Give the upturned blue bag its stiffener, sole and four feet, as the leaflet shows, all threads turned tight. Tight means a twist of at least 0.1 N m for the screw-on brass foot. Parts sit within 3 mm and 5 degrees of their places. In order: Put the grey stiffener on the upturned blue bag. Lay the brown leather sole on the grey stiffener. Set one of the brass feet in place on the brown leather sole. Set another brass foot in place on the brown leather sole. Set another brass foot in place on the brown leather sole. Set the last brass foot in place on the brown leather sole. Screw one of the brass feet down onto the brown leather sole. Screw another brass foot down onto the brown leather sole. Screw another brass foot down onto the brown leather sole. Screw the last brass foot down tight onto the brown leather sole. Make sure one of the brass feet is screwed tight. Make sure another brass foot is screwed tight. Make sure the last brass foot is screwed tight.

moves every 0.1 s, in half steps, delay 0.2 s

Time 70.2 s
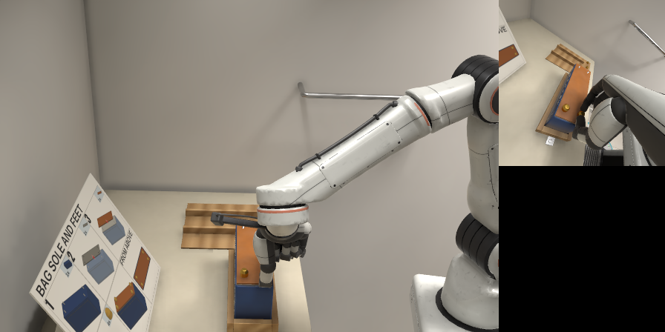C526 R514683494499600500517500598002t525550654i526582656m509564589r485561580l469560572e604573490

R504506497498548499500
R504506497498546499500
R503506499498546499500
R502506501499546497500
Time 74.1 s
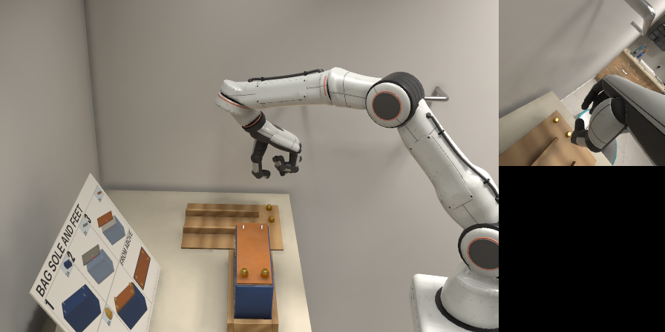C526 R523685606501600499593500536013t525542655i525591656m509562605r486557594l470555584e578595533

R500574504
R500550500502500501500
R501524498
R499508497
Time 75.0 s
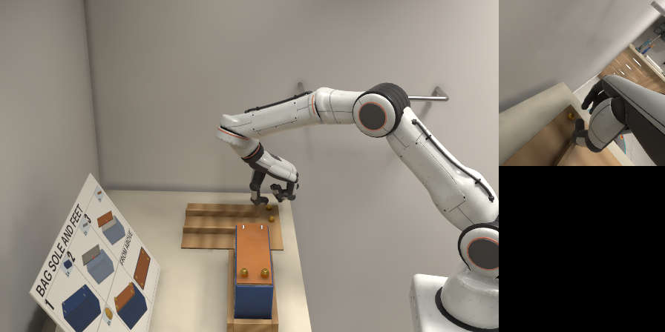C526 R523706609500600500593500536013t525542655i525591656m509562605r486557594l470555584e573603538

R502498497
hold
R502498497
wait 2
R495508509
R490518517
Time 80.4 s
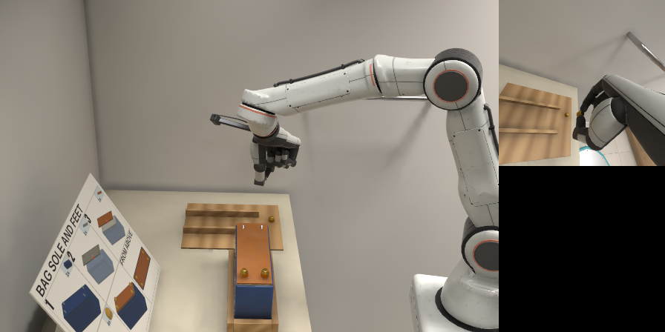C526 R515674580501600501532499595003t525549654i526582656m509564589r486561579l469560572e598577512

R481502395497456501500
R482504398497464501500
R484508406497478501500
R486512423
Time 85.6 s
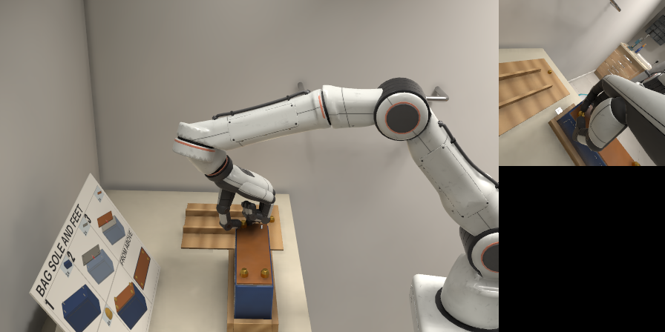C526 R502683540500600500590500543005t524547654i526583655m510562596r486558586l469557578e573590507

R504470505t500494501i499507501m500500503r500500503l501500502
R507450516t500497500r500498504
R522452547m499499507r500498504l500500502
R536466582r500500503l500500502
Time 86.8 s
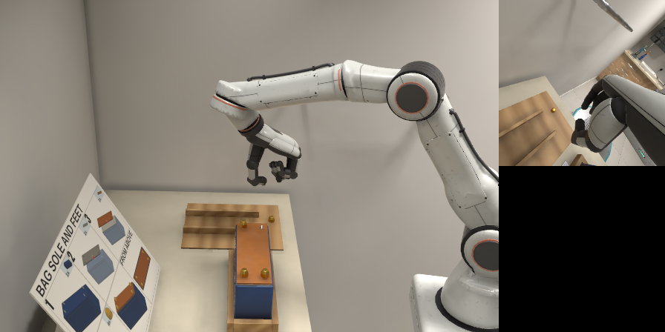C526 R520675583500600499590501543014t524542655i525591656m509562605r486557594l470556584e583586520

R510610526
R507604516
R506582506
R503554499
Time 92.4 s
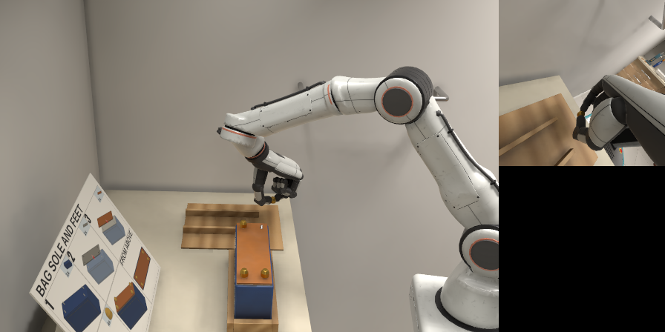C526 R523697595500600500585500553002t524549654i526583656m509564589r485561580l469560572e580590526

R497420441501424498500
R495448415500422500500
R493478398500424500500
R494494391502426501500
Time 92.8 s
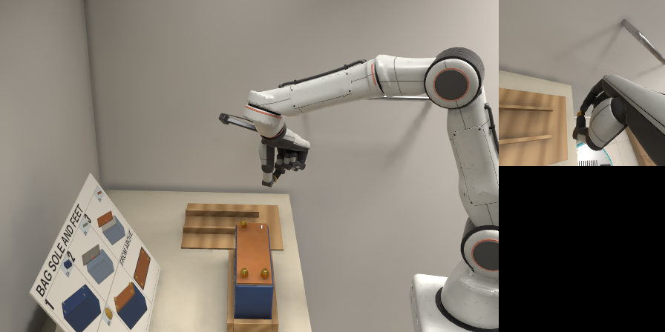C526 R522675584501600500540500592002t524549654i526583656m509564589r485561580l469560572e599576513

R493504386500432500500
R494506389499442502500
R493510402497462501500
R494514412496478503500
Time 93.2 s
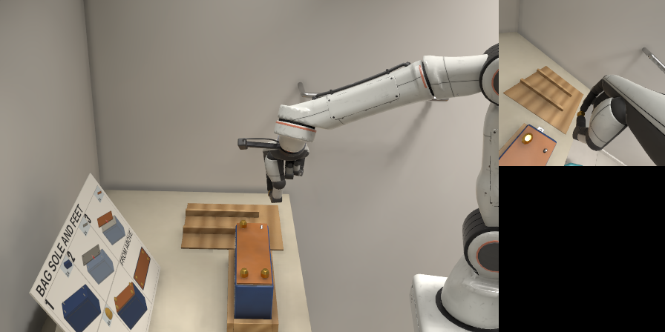C526 R520674561501600502488499599002t524549654i526583656m509564589r485561580l469560572e618570502

R494514437
R497512464
R499508486
hold
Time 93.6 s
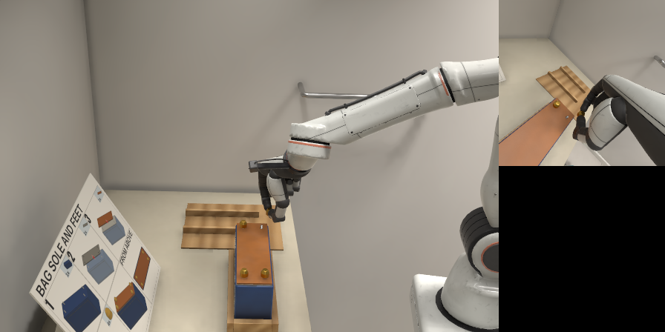C526 R518677544500600502473498596002t524549654i526582656m509564589r485561580l469560572e625569499

R500500500498500499500
R501500498498500499500
hold
hold
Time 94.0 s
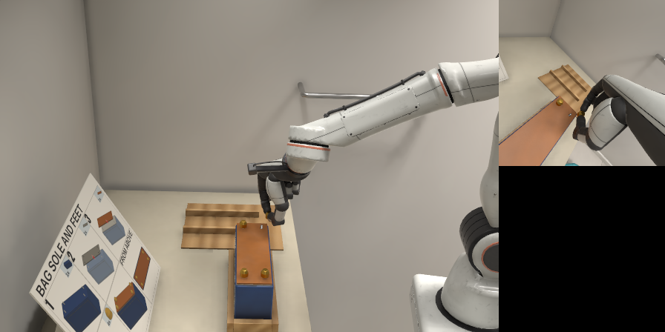C526 R518678543500600501473500596002t524549654i526583656m509564589r485561580l469560572e625569499

hold
hold
hold
R501498503
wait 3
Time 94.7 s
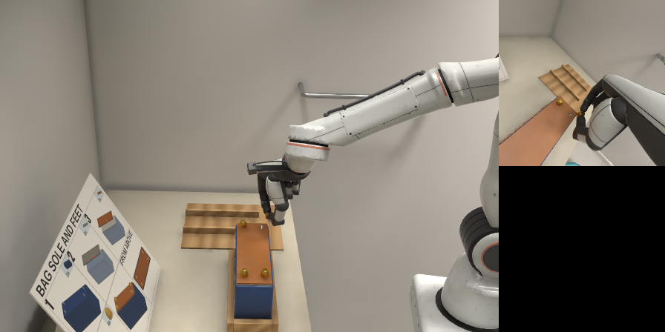C526 R518678543500600500473500596002t524549654i526583656m509564589r485561580l469560572e624569499

R490506497
R481514494
R478518494
R486516497
R494514499
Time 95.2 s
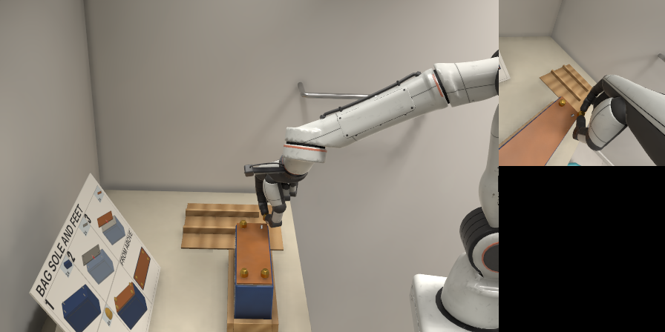C526 R516679542500600500473500596002t524549654i526583656m509564589r485561580l469560572e622570500

R498510499500502500500
R501508498499518502500
R502506497501536503500
R503504499500546500500
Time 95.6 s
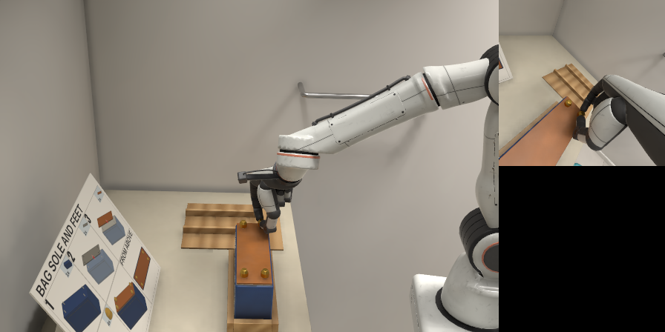C526 R513683542501600500474500597002t524549654i526583656m509564589r485561580l469560572e618570500

R503502499498546499500
R502504501498546499500
R499504502500546500500
R500504500501546498500
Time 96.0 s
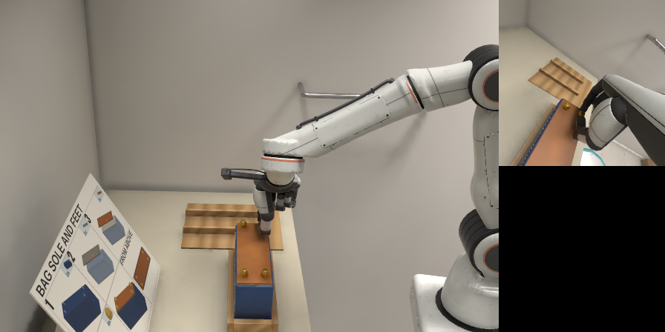C526 R514683542499600500504500600002t524550654i526582656m509564589r485561580l469560572e610572500

R501504498499546497500
R501504498498546499500
R504504497498546499500
R503506499498546499500
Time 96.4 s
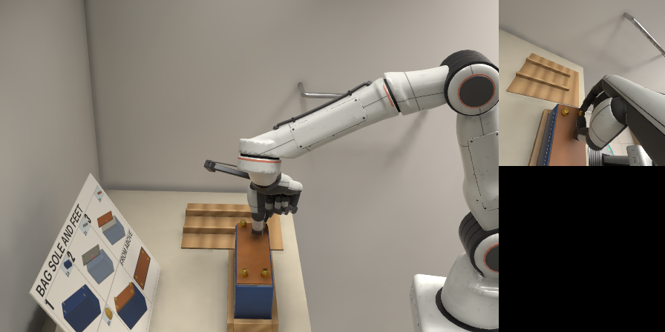C526 R513683541500600501538499592002t524550654i526582656m509564589r485561580l469560572e599575501

R502506501498548499500
R500506500498548499500
R500506500498544499500
R502506501498526499500
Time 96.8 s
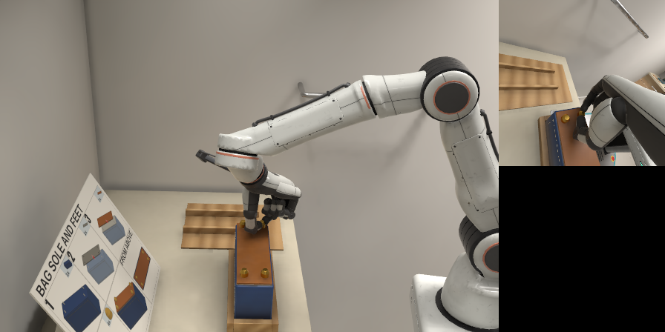C526 R513683541499600501564500577002t524549654i526582656m509564589r485561580l469560572e590579503

hold
hold
R502502501498500499500t502506499i501494498
R502500501t500502499i500498499
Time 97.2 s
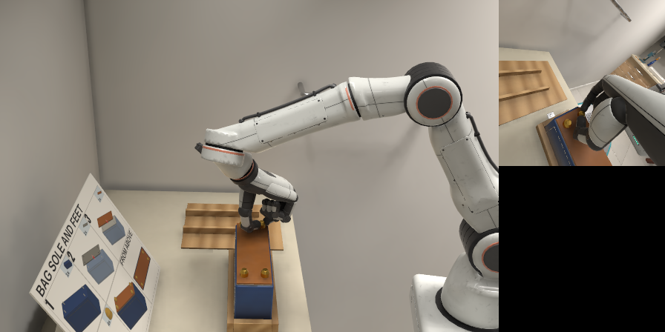C526 R513683541500600501581500558002t524549654i526582655m509564589r485561580l469560572e585582504

Rt500499500i500501500
R502500501t500499500
R502498501t500498500i500502500
R502492501t500498500i500502500
R504470500t500494500i499507500m500499502r500499502l500499502
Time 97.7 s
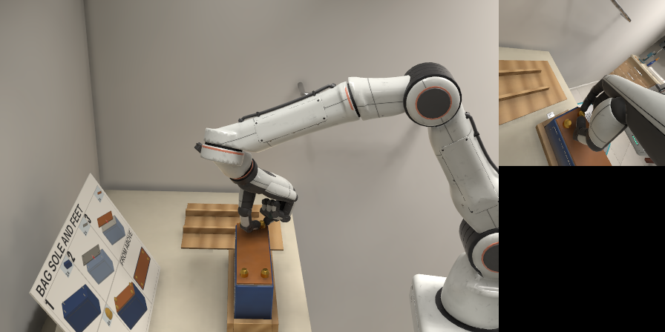C526 R513683541500600500581500558004t523548654i526583656m509564589r485561580l469560572e585582504

R504448500m500499508l500500504
R503438499t501496501i499505501m500497511r500497508l500498505
R502444501m500498511r500498506l501497508
R502468501m500500508r500499504
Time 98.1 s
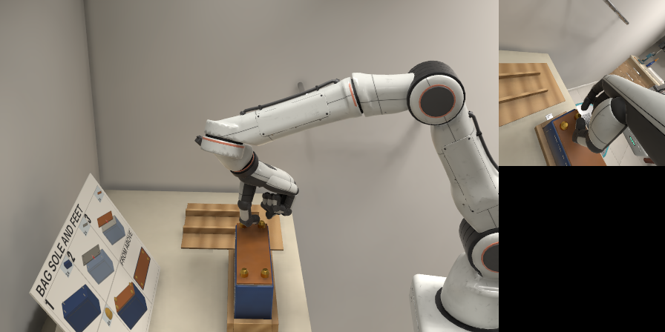C526 R513677541500600500581500558012t523543654i525589656m509563592r485560581l468559574e587581504

R502488501r501498505l501500504
Rm500501503l501500502
Rr500498504l501500502
Rr500500502
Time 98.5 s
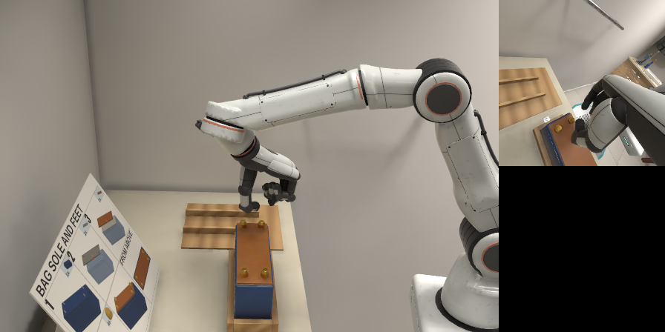C526 R513670541500600500581500559014t524542655i524591657m509562604r486558588l469556582e589580504

Rt500496505i500505506m499500506
Rt500481517i499523518m498502527r500501501
Rt501460522i501542521m497530559
Rt501454515i508545513m498576564r499501501l500499501
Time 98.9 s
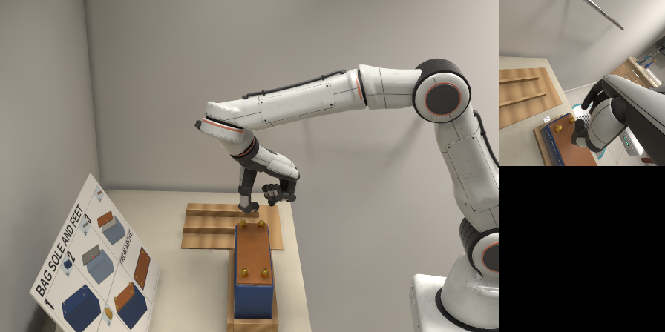C526 R513670541500600500581500559017t524539658i524594660m509561608r486556592l470556584e589580504

Rt499464504i506529503m500574543r500501501
Rt497481499i507512500m502552514
Rt497491498i504506499m503525500r500500501
Rt498496499i503504499m502513500
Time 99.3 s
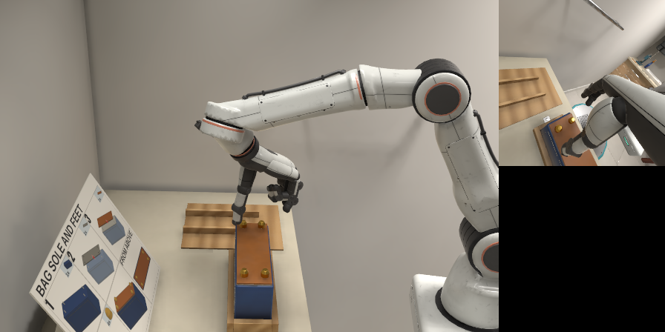C526 R513670541500600500581500559126t524490677i530643678m507632678r486557593l469555584e589580504

hold
hold
hold
R503500502500482500500t500502501i500494501m500497500
R503500502500460500500t500508502i500489501m500491500
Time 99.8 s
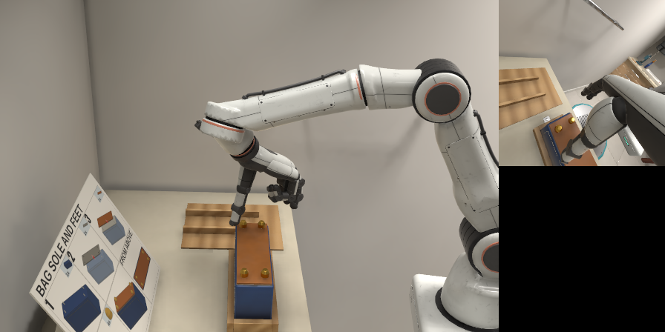C526 R513670541500600500581500559136t522484675i533648677m509649678r486557594l469555585e589580504

R504500500500440500500t500511502i500486501m500488500
R505500503502426501500t500513501i500488500m500489500
R505500503502416501500i500489500m500488500
R504498500502414501500i500489500m500488500
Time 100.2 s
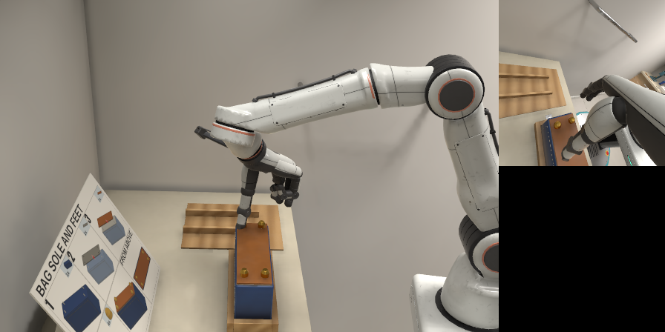C526 R513670541501600499562500578128t522490677i533637678m509641678r486557594l469555585e595576502

R504498500502412501500i500489500m500488500
R505500503502414501500t499502498i500489500m500488500
R507500504502416501500t500508499i500489500m500488500
R505500503501422503500t500510500i500489500m500488500
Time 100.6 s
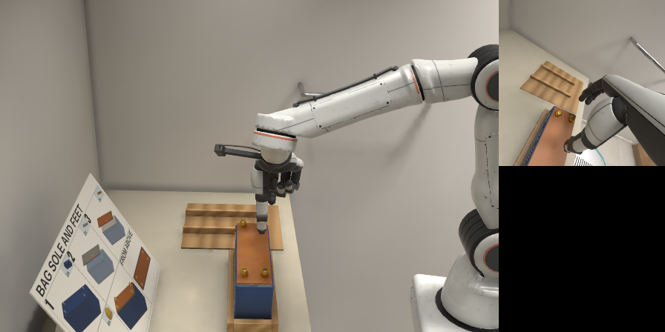C526 R514671541501600500503500600103t522500677i533623678m509627678r486557594l469555585e614571500

R505498503501442503500t500511500i500488500m500488500
R503498502501460503500t500511500i500488500m500488500
R502498501499480502500t500511500i500487500m500488500
Rt500511500i500487500m500488500
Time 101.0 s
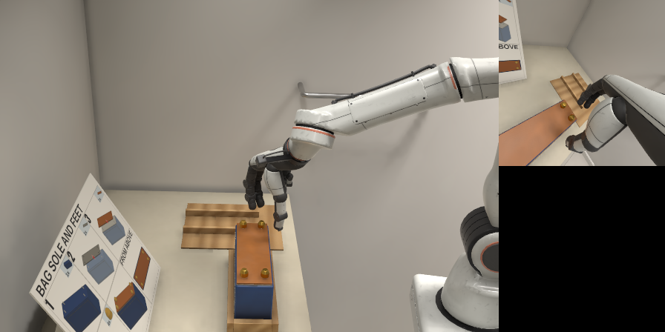C526 R515671542501600500449500586079t521510677i533609678m509612678r486557594l469555585e630569499

R501500503t500511500i500489500m500487500
Rt500511500i500494500m500493500
Rt500512500i500497500m500494500
Rt500512500m500497500
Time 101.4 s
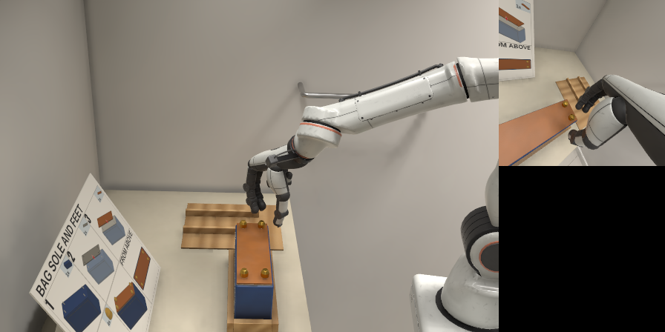C526 R515671542500600500442500581050t521523677i533593678m509596678r486557594l469555585e632569498

Rt500513500
Rt500504499i500498499m500497499r500500499
Rt501510497i500494498m500494497r500501497l501501497
R500500500t500501500i500499500m500499500r500501500l501500500
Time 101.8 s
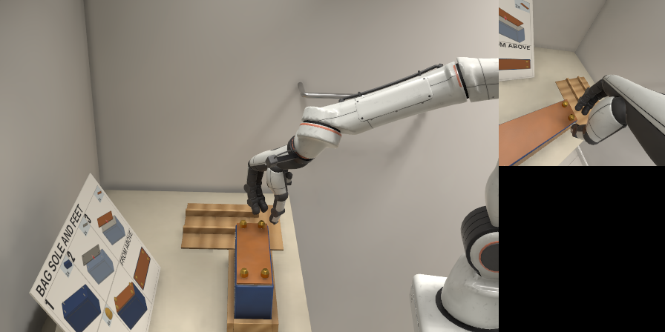C526 R515671542500600500442500581031t522538677i533590678m509590678r486557594l469555585e632569498

R496510495t500509498i500497499m500497499r500500499l501500499
R489522491t499497502i500501501m500501502r500500502l500500502
R491528492t499502501i500497501m500496501l500500501
R497528496t500501501r500500501
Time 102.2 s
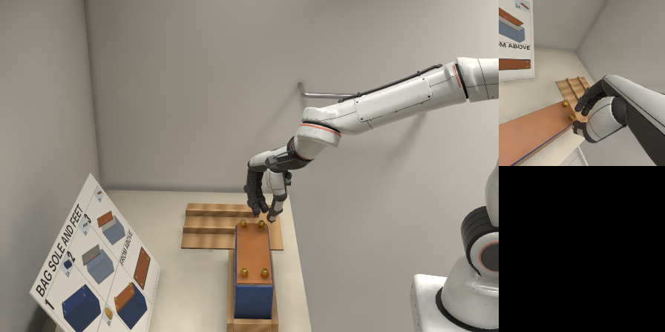C526 R514672542500600500442500581022t522544676i533587678m509587677r486557593l470555584e631569498

R500520500t500505500i500495500m500495500
R500510500t500505500i500494500m500494500
R502504501t500505500i500494500m500499500
R503506499500506500500t500505500i500497500
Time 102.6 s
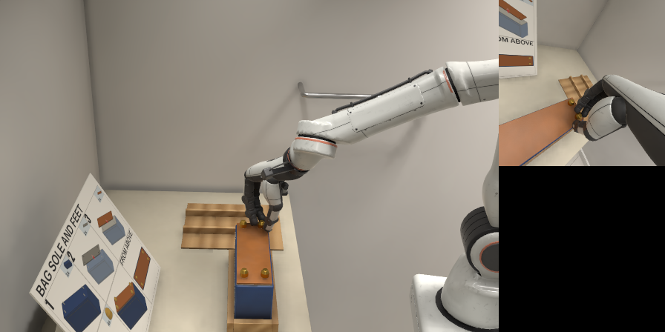C526 R513678541500600500442500581016t522547677i533584678m509583678r486557594l470556585e628569499

R501506498500538500500t500505500i500500499m500501499
R500506500500574500500t501506498i499494498m500495498
R498506499500594500500t503515495i498489497m499489496r500500496l500501497
R497506501500600500500t505524491i497484495m499484494l501500496
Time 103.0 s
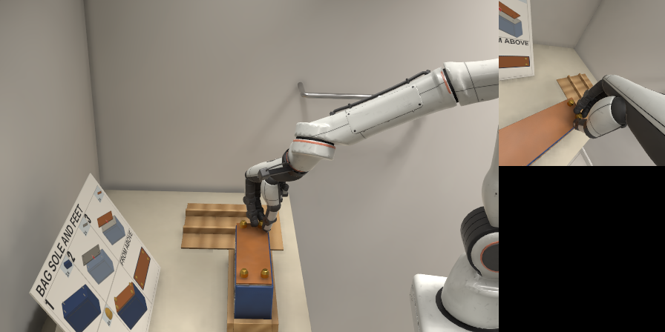C526 R513678541500600500452500587010t520550677i534581679m509583678r486557594l470556585e625569499

R497504501501604498500t505526490i497485494m499485493r500500496l501501496
R500506500499610497500t506527490r500500496l501501496
R500506500498614499500r500500496
R499506502497618498500r500501496l501501497
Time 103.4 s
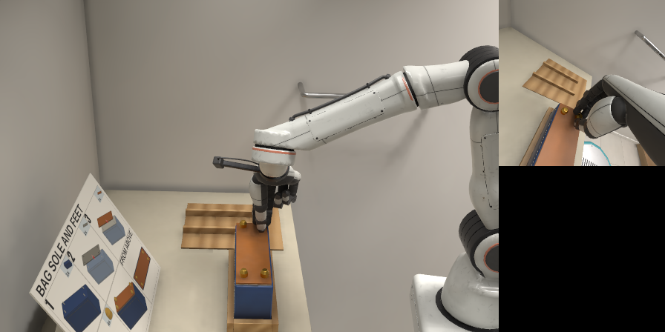C526 R512678541499600500522500597005t520552676i534577678m509580678r486557590l470556581e605573500

R499506502497608498500t504519494i497491497m499490496r500500498l500500498
R500502500497564496500t501506498i499497499m500497499r500500501l500500501
R503500499499510497500t500499500i500501500m500501500r500500502
R503498499498450499500t500499500i500501500m500501500
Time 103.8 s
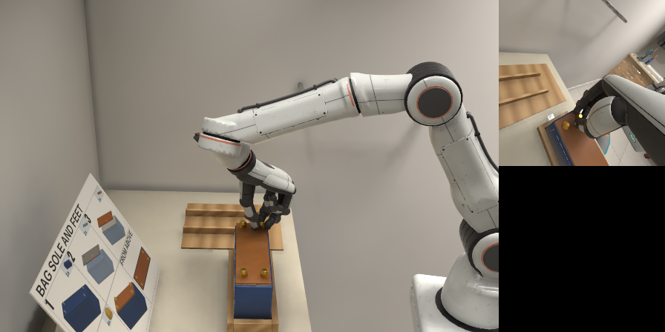C526 R512678541499600501587500549005t520552676i534577678m509580678r486558586l470557577e584583505

R503496499500404500500t500499500i500502500m500502500r500500501
R504496497500386500500t500498500i500502500m500502500
R504496497500386500500t499497499i500504499m500504499
R504496497502388501500t499497499
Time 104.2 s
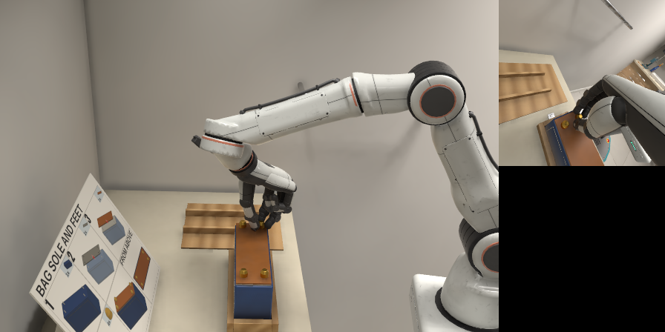C526 R512678541500600500570500571010t520549677i534580678m508582678r486557588l470557579e589579503

R505496498502394501500t501501500i499499500m500499500r499500506l500498506
R505496498502398501500t501504501i499497501m500496501
R504498500501402503500t502503501
R504498500501416503500t501504501i500500499m500495500
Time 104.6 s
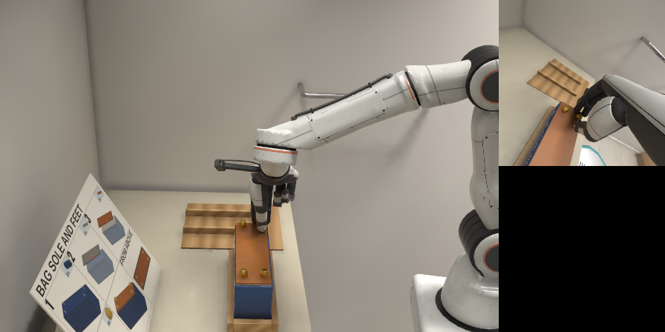C526 R512678541501600500494501600016t520547676i534583678m508585677r486557589l470557580e612571500

R505502498501454503500t500502499i500497499m500498499
R503506499501502503500t501512496i499491497m500494497r500500498l501501498
R501506498499550502500t501521492i497486496m500490495r500500496l501501496
R500504500499582502500t503526490i497485494m499487493r500500496
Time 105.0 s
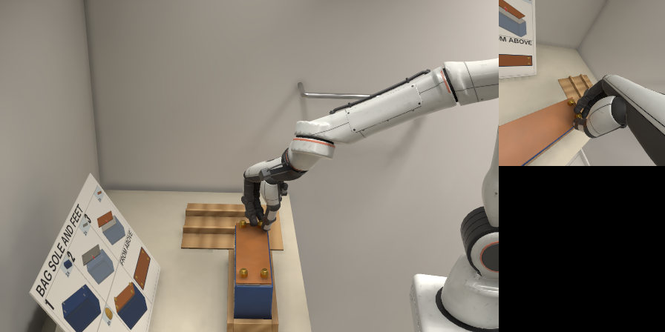C526 R513678541501600500442500581009t522551677i534582678m508581679r486557594l469555585e627569499

R498504499500596500500i497486495m499488494r500500496l501501496
R497504501500602500500r500500496l501501496
R497504501498608499500r500501496
R499504502499610497500r500501496l500501497
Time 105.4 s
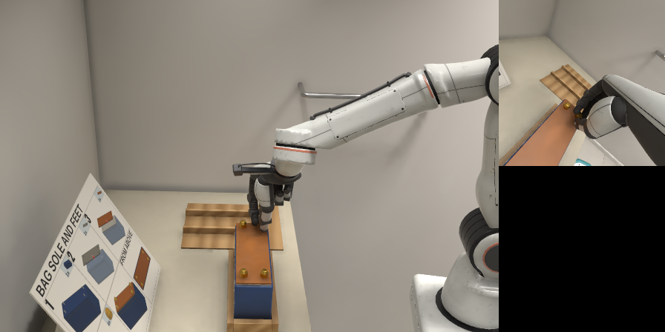C526 R513678541499600500489500599005t520553676i534579678m508579677r486557589l470556581e615570500

R499506502499614497500r500501496l500501497
R501506503498616499500
R501504503497598498500t503514496i498493497m500494497r500500499
R501502503497552498500t500501500i500499500m500499500r500500502l500499502
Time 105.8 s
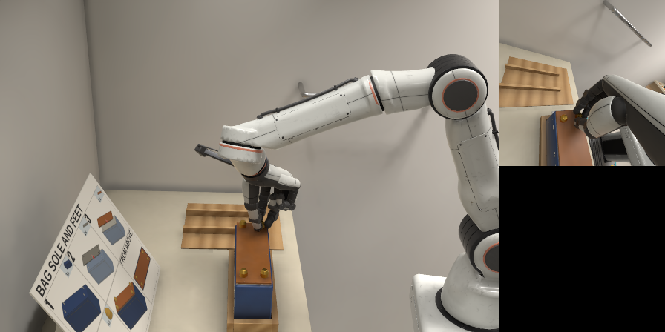C526 R512678541499600501556500583004t520553675i535579678m508579677r486558585l470558577e592578502

R502500501498492499500t500499500i500501500m500501500
R504498500498432499500t500499500i500502500m500501500
R504496497498396499500t500499500i500503500m500502500
R504496497500384500500t500498500i500503500m500503500
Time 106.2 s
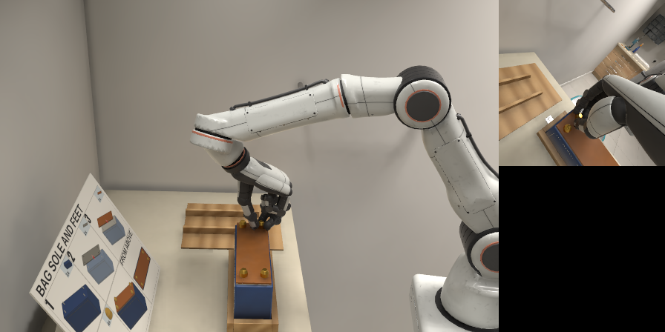C526 R512678541500600501589500546007t520551676i535579678m508580678r486558585l469557577e582583506

R503496499502386501500t500498499i500503500m500503500
R504496497502392501500
R505496498502396501500t501502500i499498500m501498500r500499508l501498507
R504496500502400501500t501502501i499495500m501496500
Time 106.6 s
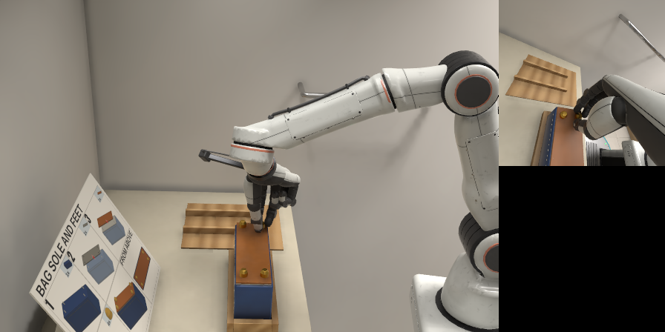C526 R512678541501600499529501596013t520549676i535583678m508583677r486558585l469557577e602574501

R506498501501402503500
R504500500501428503500t500503501i499501500m500501500
R504504500500468504500t500504500
R501506498501518503500t500501500i499497499m500499500
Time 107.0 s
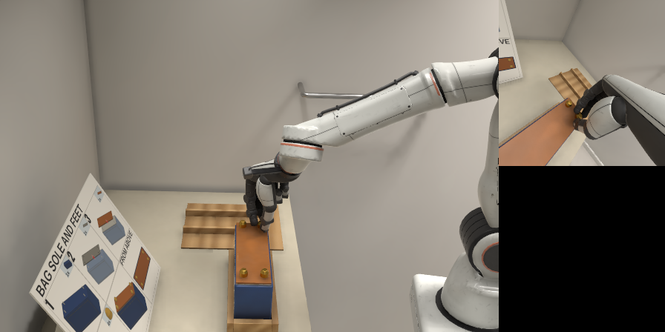C526 R513678541502600500454501589010t521550676i534581678m509581678r486557593l470555584e624569499

R500506500499562502500t501509497i499490498m500493498r500501498l500501498
R497504501499590502500t503518493i498485495m499487495r500500496l501501496
R497504501500600500500t504525490i497484494m499486493r500500496
R498504499501602498500i497487495m499488494r500500496l501501496
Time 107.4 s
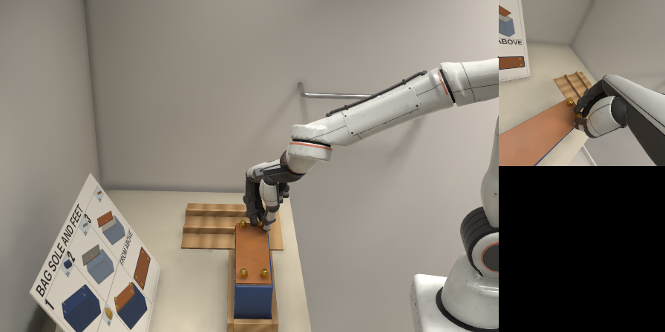C526 R513678541500600500459500591009t520552676i534582678m509582678r486557593l470555584e623569499

R499504502498608499500t505526491i497487496m500488495r500500496l501501497
R499504502498612499500r500500496l501501497
R499506502499616497500i496487495r500501496l500501497
R501506503497616498500t506525491m499487494r499501496l500501497
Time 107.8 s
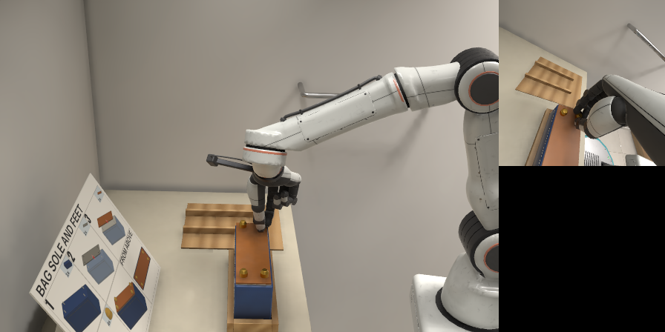C526 R512678541499600500534500594005t519553676i535579678m508579677r486557588l470557579e602574501

R501506503497586498500
R501506503497538498500r499501496l500501497
R502506501498508499500
hold
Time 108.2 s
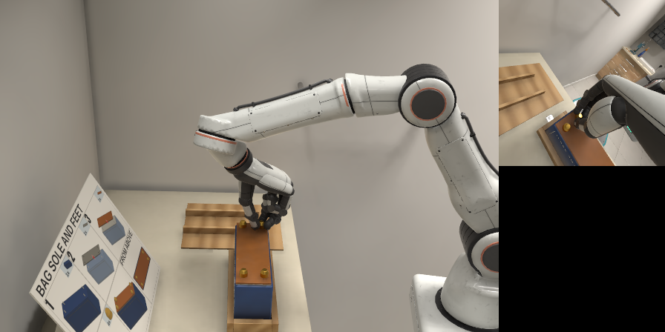C526 R512678541499600501588500548005t520553676i534579678m509579678r486558583l470558576e582584506

Rt505523492i497488496m499489495r500501499l500501499
R503504499t502511497i499495498m500495498l500501500
R503500499t500499500i500501500m501500500r500500501l500500501
R503498499500466500500t500499500m500501500
R503498499500418500500t500499500i500502500m500502500
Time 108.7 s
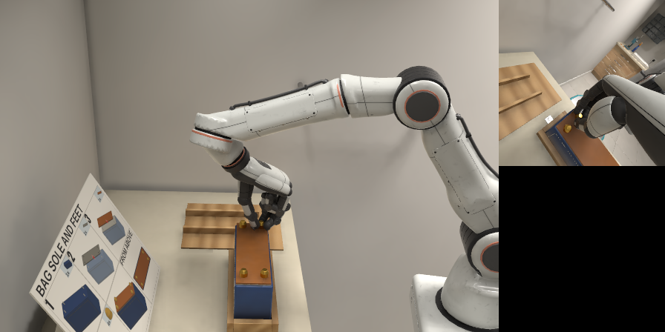C526 R512678541500600500591500541005t520553676i534579678m508579678r486559580l469559573e581584507

R504496497500390500500t500498500i500502500m500502500
R504496497503384499500t500497500i500504500m500504500
R503496499502390501500t500496500m500504500
R504496497502394501500
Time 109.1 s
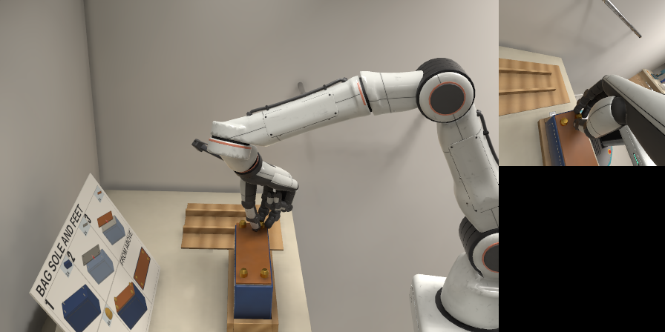C526 R512678541500600499560500580011t520550676i534582678m509582678r486559581l469559574e593578502

R505496498502398501500t501505500i500495500m500495500r500498513l502496511
R506498501501402503500t501505500m500495500
R505498503501408503500t501505500i500494500m500495500
R504502500501442503500t501500500i499498499m500499499
